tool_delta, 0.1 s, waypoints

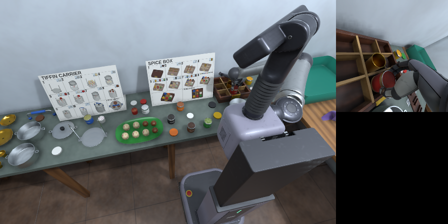R 418 831 860, 0 100 0, 75 0 66, 40, tips 13 13 104, 20 65 105, 6 65 105, -8 35 47. Base. Camera 916, -2 78 62, 100 2 0

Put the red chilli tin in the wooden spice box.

R500500515500501499485t501515497i499492498m500492498r500500500 B501500500
